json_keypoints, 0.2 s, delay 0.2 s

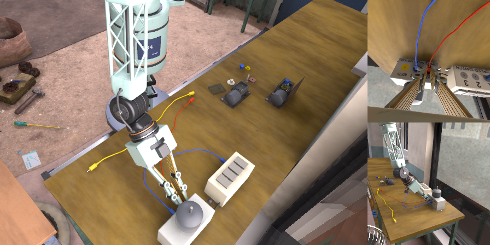R 915 -197 65, 63 24 -73, -36 93 -1, 11. Base. Camera 1215 -423 885, -54 35 -77, 43 90 11
{"arm": {"points": [839.4, -226.6, 153.3, 921.0, -211.9, 65.3, 909.7, -183.0, 65.1]}, "base": [0.0, 0.0, 0.000]}

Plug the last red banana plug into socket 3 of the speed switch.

{"arm": {"points": [839.4, -228.1, 153.9, 923.6, -220.6, 65.3, 905.7, -175.7, 65.3]}, "base": [0.0, -0.1, -0.001]}
